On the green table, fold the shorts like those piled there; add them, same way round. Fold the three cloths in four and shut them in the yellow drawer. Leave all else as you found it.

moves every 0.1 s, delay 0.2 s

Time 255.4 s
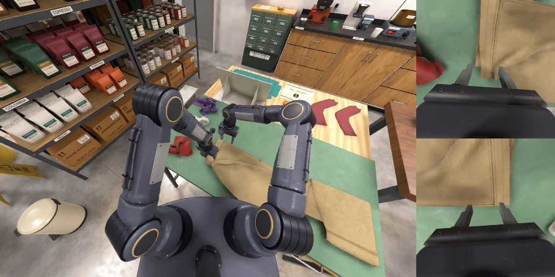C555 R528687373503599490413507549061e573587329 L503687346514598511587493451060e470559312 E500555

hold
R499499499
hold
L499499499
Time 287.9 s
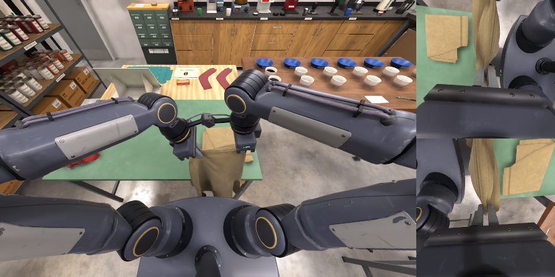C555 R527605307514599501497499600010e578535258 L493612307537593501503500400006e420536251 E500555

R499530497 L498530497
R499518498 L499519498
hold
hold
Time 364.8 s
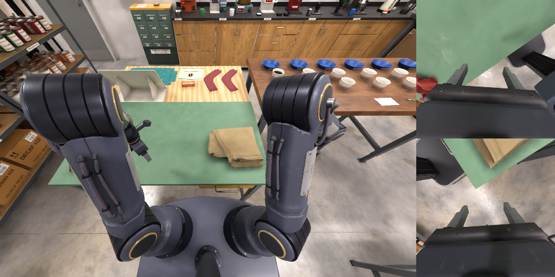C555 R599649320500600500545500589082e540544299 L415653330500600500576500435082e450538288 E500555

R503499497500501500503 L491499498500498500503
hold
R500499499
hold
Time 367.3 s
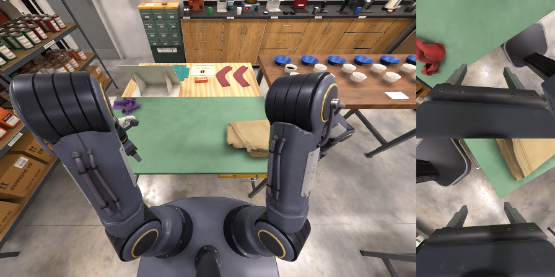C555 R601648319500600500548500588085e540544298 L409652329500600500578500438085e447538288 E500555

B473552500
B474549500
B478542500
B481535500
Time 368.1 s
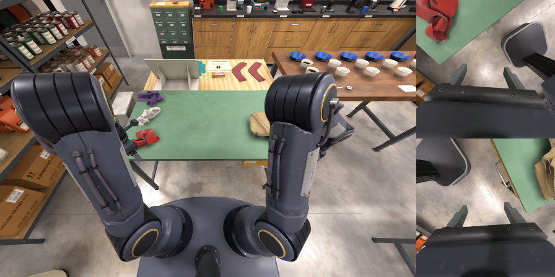C555 R601647319500600500548500588085e541544299 L409653329500600500578500438085e448539289 E500555

hold
hold
hold
hold
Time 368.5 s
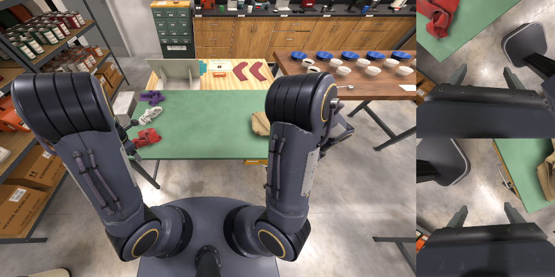C555 R601648319500600500548500588085e540544298 L409652329500600500578500438085e447538288 E500555

hold
hold
R500500499
R499502499500499501500
R498506500500497502500e504503505
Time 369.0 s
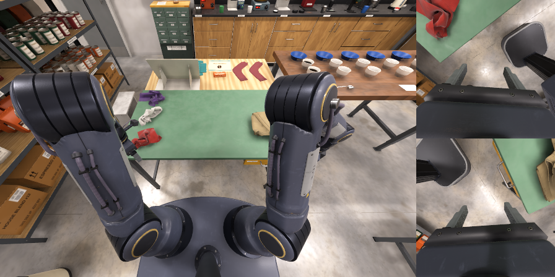C555 R601647319500600500548500588085e540544298 L409652329500600500578500438085e447538289 E500555

R498509501501496503500e505505508
R496513502501494504500e508506511
R495517502501492505500e511508513
R494520502502491506500e514510514
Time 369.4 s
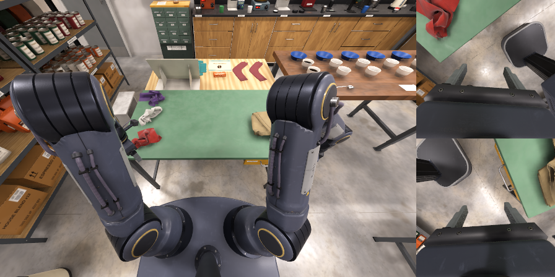C555 R600651320496600500543501590085e542545300 L409652329500600500578500438085e447538289 E500555

R493523502503491508500e517511515
R492526502504490509500e520513516
R491529503506489509500e524515517
R490530503508489509500e527516516
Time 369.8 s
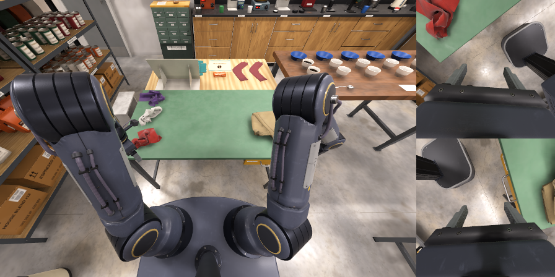C555 R597662321484599503528502596085e550551308 L409652329500600500578500438085e447538289 E500555

R489532502509489510500e531518515
R489533502510490510500e534521513
R489531503512491509500e536522510
R489531503514492508500e538523508
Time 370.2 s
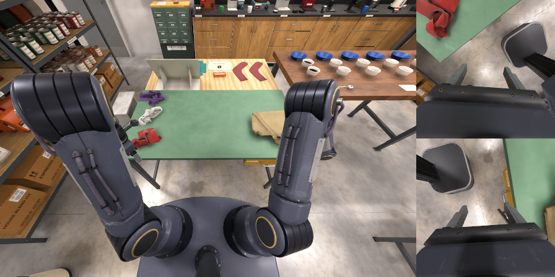C555 R592677323469594511512492599085e564559315 L409652329500600500578500438085e447538288 E500555

R490530503516493507500
R491529504518495506500
R494525505518497504500e543525495
R496522505518499502500e544524490
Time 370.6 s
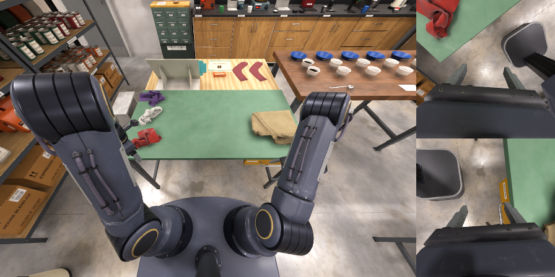C555 R588689324458587525504474596085e576567317 L409652329500600500578500438085e447538289 E500555

R499520506519501500500e544525486
R502518507519502498500e541525484
R506515507517504495500e538524479
R509513506516506493500e537522476
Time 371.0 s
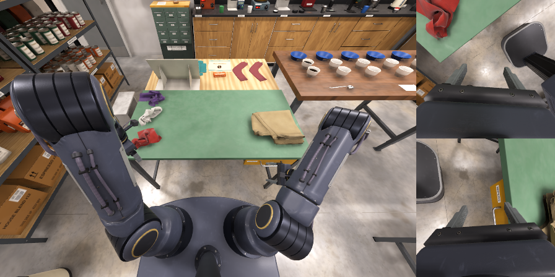C555 R587700327456576548504449586085e596578314 L409652329500600500578500438085e447538289 E500555

R512510505515506493500e533521475
R515508504513507492500e530520473
R516507503511508491500e527518472
R517505502509508490500e523516473
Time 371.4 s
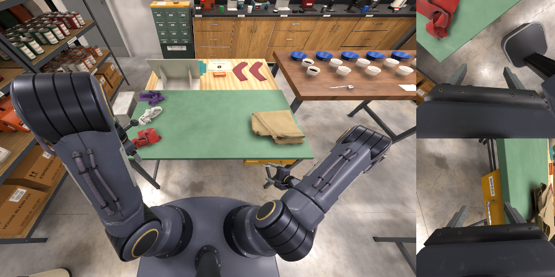C555 R593706330470565570505428569085e615590301 L409652329500600500578500438085e447538289 E500555

R518504500507508491500e519515474
R517503499506507492500e516513476
R516502498504506492500e513509478
R514501498503506493500e510507482
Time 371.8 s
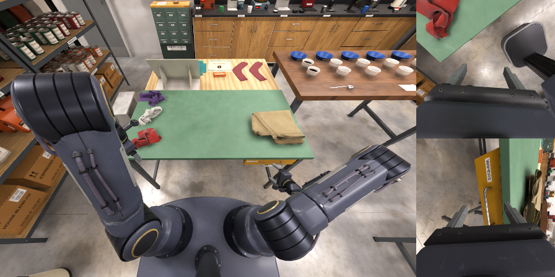C555 R600708331487560579502420560085e624597289 L409652329500600500578500438085e447538289 E500555

R511500498502505495500e507507485
R508500498502504496500e506505488
R505500498e503504494
Re501501498
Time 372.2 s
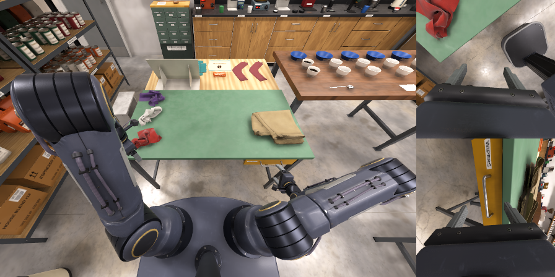C555 R606709330498558582500418558085e627600282 L409652329500600500578500438085e447538289 E500555

hold
hold
R499499501500500499474
R499504507
R499509514500500500460
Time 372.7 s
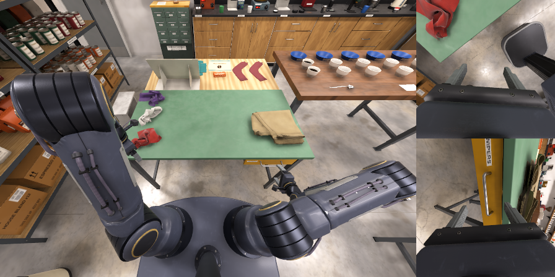C555 R606709330499557582500418557085e628600281 L409652329500600500578500438085e447538289 E500555

R499512517500500500460
R499511516500501500460
R499506510500501500461
hold
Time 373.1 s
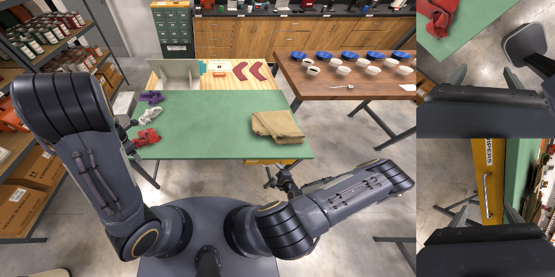C555 R606713336499557582499418557074e627604285 L409652329500600500578500438085e447538289 E500555

hold
hold
hold
hold
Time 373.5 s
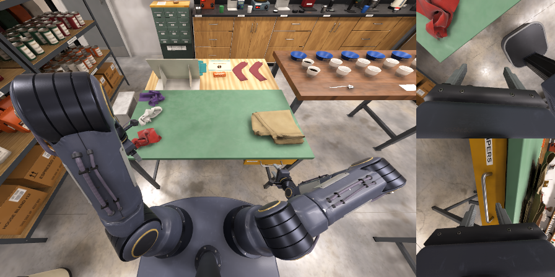C555 R606714338500557582500418557041e626605287 L409652329500600500578500438085e447538289 E500555

hold
R499500500
R499501502
R499502504500500500497
R500502504
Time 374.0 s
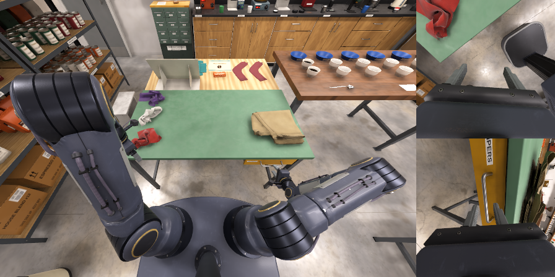C555 R606715339500557582500418557035e626606287 L409652329500600500578500438085e447538289 E500555

R499502504
R499502504
R499502504
R500502504
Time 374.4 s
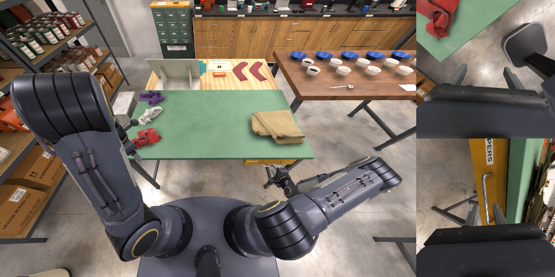C555 R606716341500558582500418558032e626607288 L409652329500600500578500438085e447538289 E500555

R500502504
R499502504
R499502504500499500497
R500502504
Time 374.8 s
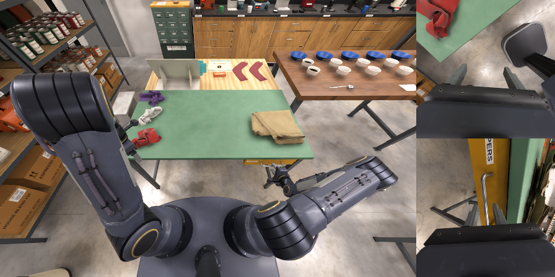C555 R606717343500557582500418557032e626608289 L409652329500600500578500438085e447538289 E500555

R500502504
R499502504500500500496
R499502504
R500502504
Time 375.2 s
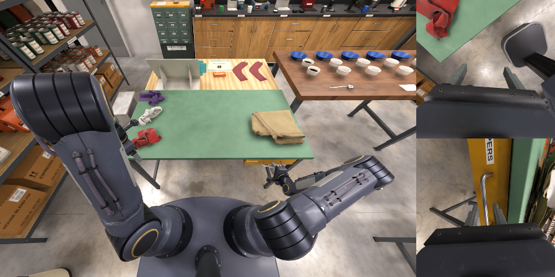C555 R606719345499558582499418558028e625609291 L409652329500600500578500438085e447538289 E500555

R500502504
R499502504
R499502503
R500501501
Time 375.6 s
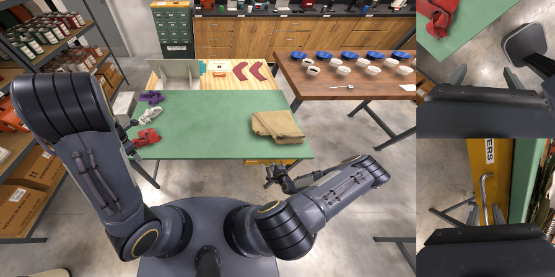C555 R606720347499557582499418557028e625610292 L409652329500600500578500438085e447538289 E500555

hold
hold
R499499499500500499472
hold
R500499499500500500500
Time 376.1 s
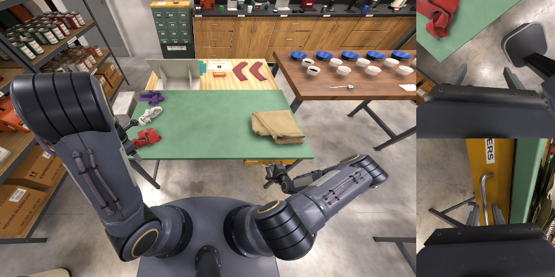C555 R606721348499558582499418558028e624611292 L409652329500600500578500438085e447538289 E500555

hold
hold
hold
R499499500
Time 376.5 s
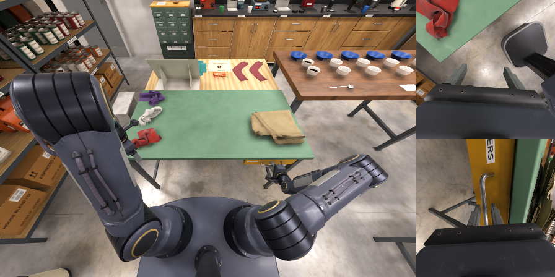C555 R606721348499558582499418558010e624611292 L409652329500600500578500438085e447538289 E500555

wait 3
R499499499
R499499496
R499499493
R499499490
R499499487
